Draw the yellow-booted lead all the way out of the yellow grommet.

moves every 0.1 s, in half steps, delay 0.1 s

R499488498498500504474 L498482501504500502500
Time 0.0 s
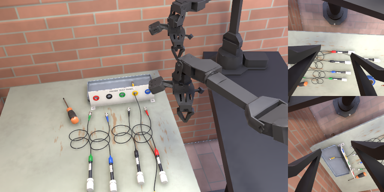C540 R530659506501600501495501400066 L529668424501600499495499400066

R485494494498514504500
R461504485498534504500
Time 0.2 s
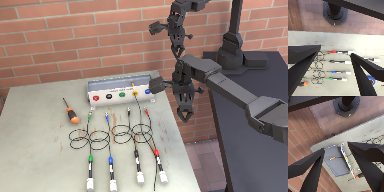C540 R530659506501600501495501400041 L529668424501600499495499400066

R429520473498554504500
R398534464498564504500
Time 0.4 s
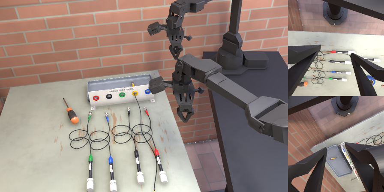C540 R528660505501600501485501401040 L529668424501600499495499400066

R380546461498568504500
R372554457498568504500
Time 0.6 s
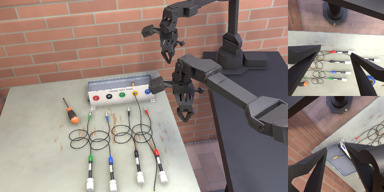C540 R520664502502600501467502406040 L529668424501600499495499400066

R375560457496568505500
R379568456496568505500
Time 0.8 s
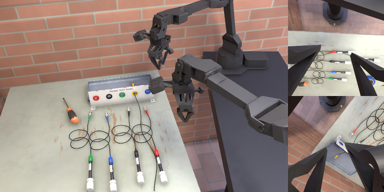C540 R510670499502600501449502414040 L529668424501600499495499400066

R387576460498568504500
R394586463498568504500
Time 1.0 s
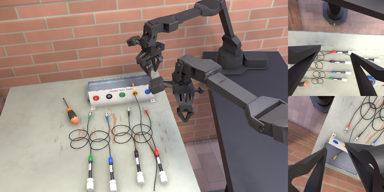C540 R501676496501600501433502426040 L529668424501600499495499400066

R411590469498568504500
R432586476498568504500
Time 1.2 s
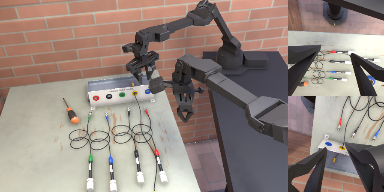C540 R493684493502600501420502440040 L529668424501600499495499400066

R452572483498568504500
R469558486498568507500
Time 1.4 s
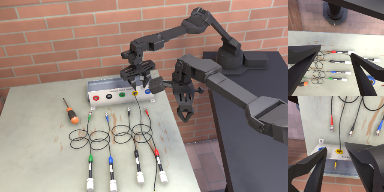C540 R488693491502600502410503457040 L529668424501600499495499400066

R480534490498554507500
R487512492
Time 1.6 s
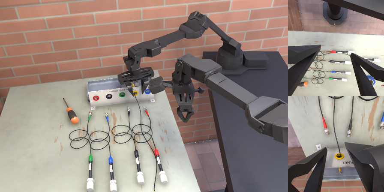C540 R486698491502600501403502476040 L529668424501600499495499400066

hold
hold
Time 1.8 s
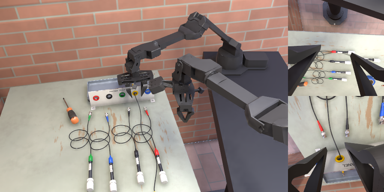C540 R486700490501600501401501484040 L529668424501600499495499400066

R499496498498502501500
R499512496
R500530493
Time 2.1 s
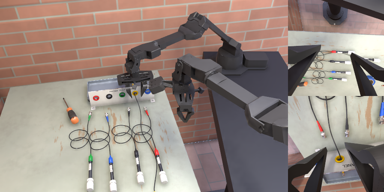C540 R486700490500600501401501485040 L529668424501600499495499400066

R500548493
R500556490
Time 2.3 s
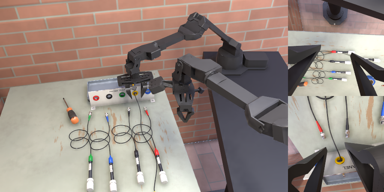C540 R486702490501600501401501485040 L529668424501600499495499400066

R501550492
R501538492
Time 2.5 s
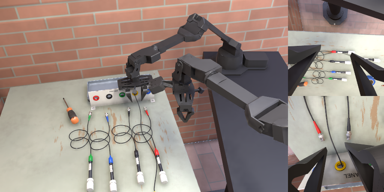C540 R486707490501600501401501485040 L529668424501600499495499400066

R500520493
hold
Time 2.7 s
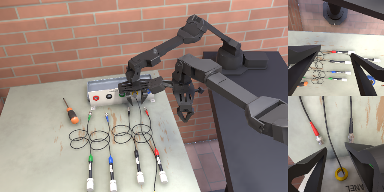C540 R486711490501600501401501485040 L529668424501600499495499400066

hold
R499494496498500501460
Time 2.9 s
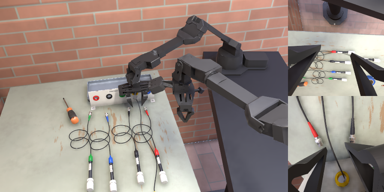C540 R486713489501600501401501485040 L529668424501600499495499400066

hold
hold
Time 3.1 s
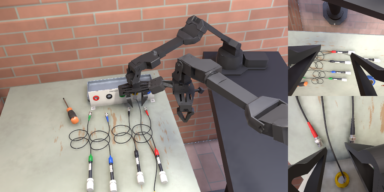C540 R486713489501600501401501485035 L529668424501600499495499400066

hold
hold
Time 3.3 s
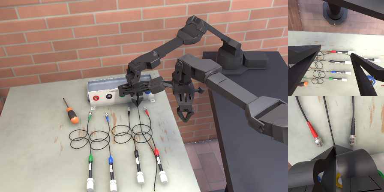C540 R486713489501600501401501485000 L529668424501600499495499400066

hold
hold
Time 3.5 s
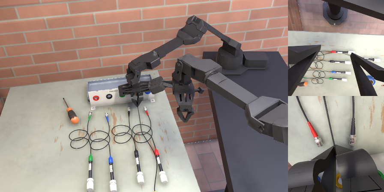C540 R486713489501600501401501485000 L529668424501600499495499400066

hold
R501486479498500504500
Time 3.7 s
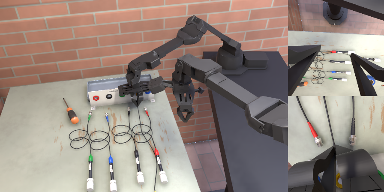C540 R486713489501600501401501485000 L529668424501600499495499400066

R503480460496500505500
R505472431489500508500
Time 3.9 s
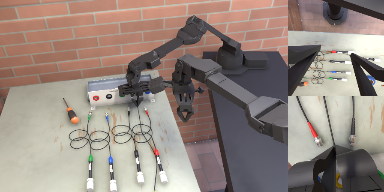C540 R486713489501600501401501485000 L529668424501600499495499400066

R508464404481498514500
R511466389474496519500
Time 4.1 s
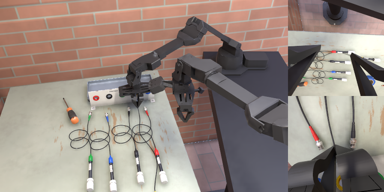C540 R486713486500600500401500486000 L529668424501600499495499400066

R509468383471496522500
R508468391473496521500
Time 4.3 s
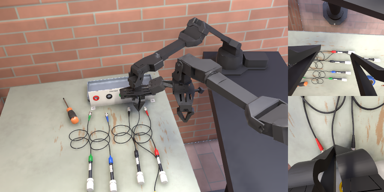C540 R487712479497600495401496486000 L529668424501600499495499400066

R506470402474498519500
R504472416478498517500
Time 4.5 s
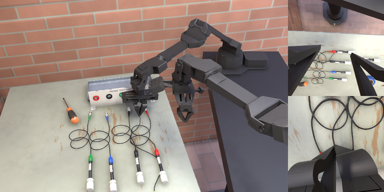C540 R489712470492599488402490485000 L529668424501600499495499400066

R502472423479498516500
R507476427481496514500
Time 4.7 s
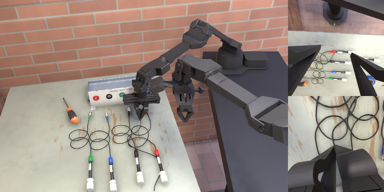C540 R489711464488598483402486486000 L529668424501600499495499400066

R505478431482496513500
R502480433482498513500
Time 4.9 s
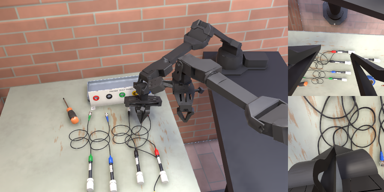C540 R490711459486597479403482485000 L529668424501600499495499400066

R504482432482498513500
R503480425481496514500
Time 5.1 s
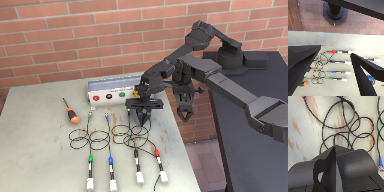C540 R491711455483595475403479485000 L529668424501600499495499400066

R505480421479496516500
R504484416478494517500
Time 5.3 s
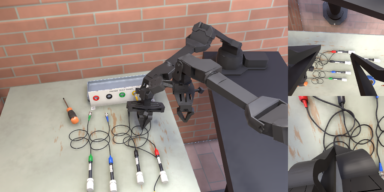C540 R491711450481594472404476485000 L529668424501600499495499400066

R504488416478496517500
R504490419479496516500
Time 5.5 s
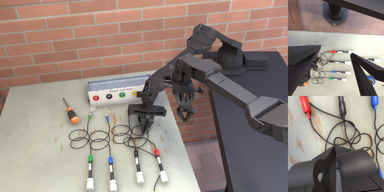C540 R492711444478592467405472485000 L529668424501600499495499400066

R505488424481496514500
R502486433482496513500
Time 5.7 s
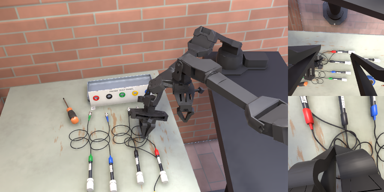C540 R493713439475590463406468485000 L529668424501600499495499400066

R501484444484496512500
hold
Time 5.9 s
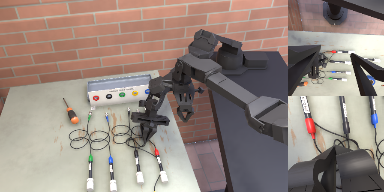C540 R493714434474587459407465485000 L529668424501600499495499400066

hold
hold
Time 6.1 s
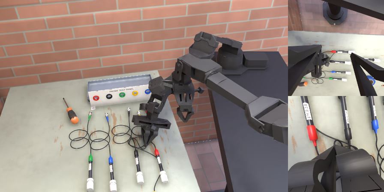C540 R494715431472586457408463485000 L529668424501600499495499400066

hold
hold
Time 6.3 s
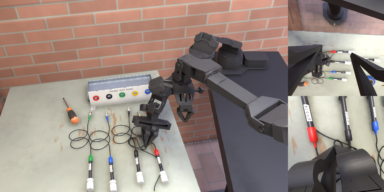C540 R494715431472586457408463485000 L529668424501600499495499400066

hold
hold
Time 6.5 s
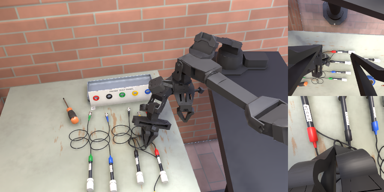C540 R494715431472586457408463486000 L529668424501600499495499400066

hold
hold
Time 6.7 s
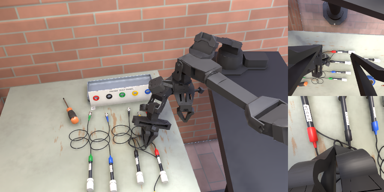C540 R494715431472586457408463486000 L529668424501600499495499400066

hold
hold
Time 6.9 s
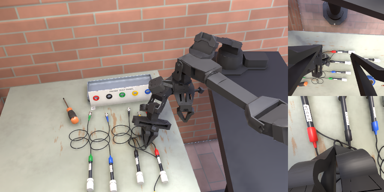C540 R494715431472586457408463486000 L529668424501600499495499400066

hold
R494474489495500504526
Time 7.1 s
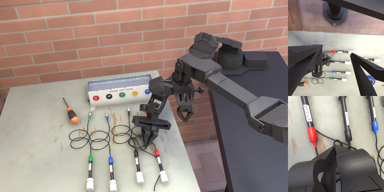C540 R494715431472586457408463486000 L529668424501600499495499400066

hold
hold
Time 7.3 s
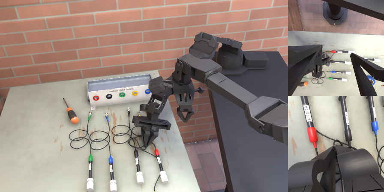C540 R494714431472586457408463486015 L529668424501600499495499400066

hold
R494474492
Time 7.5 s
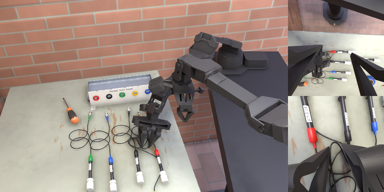C540 R494714430472586456408463486026 L529668424501600499495499400066

R493456500
R491436512495500504514
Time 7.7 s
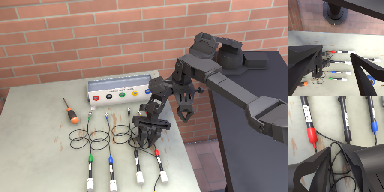C540 R494714430472586456408463486026 L529668424501600499495499400066

R489406528
R483366540
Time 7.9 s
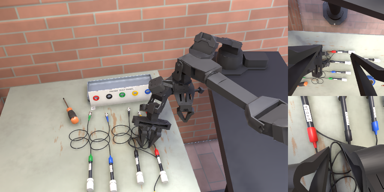C540 R494715431473586457408464485026 L529668424501600499495499400066

R476340548
R475340554
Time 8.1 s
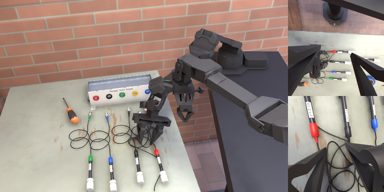C540 R494711434473587458408464485040 L529668424501600499495499400066

R480354553
R486368548
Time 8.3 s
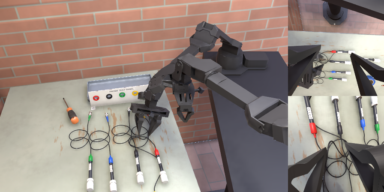C540 R493702438473586457408464485040 L529668424501600499495499400066

R489386538
R495402529
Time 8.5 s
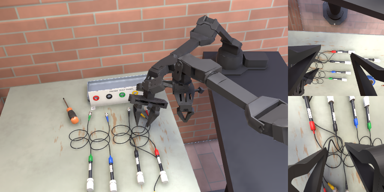C540 R491695443473586457408464485040 L529668424501600499495499400066

R498420517
hold
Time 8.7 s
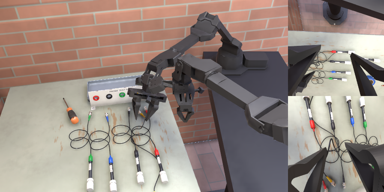C540 R491691445473586457408464486040 L529668424501600499495499400066

R498442501
hold
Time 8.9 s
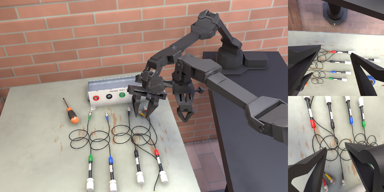C540 R491690447473586457408464486040 L529668424501600499495499400066

hold
hold
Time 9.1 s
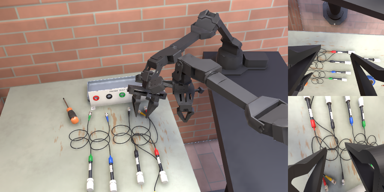C540 R491689447473586457408464485040 L529668424501600499495499400066

hold
hold
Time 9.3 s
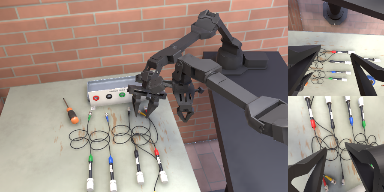C540 R491689447473586457408464485040 L529668424501600499495499400066

hold
hold
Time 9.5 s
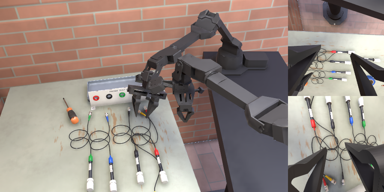C540 R491689447473586457408464485040 L529668424501600499495499400066

hold
hold
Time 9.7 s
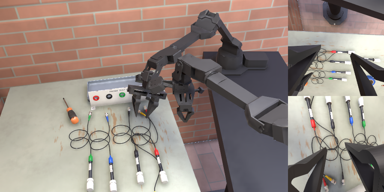C540 R491689447473586457408464485040 L529668424501600499495499400066

hold
hold
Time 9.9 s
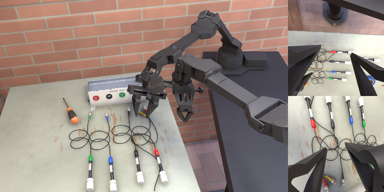C540 R491689447473586457408464485040 L529668424501600499495499400066

hold
hold
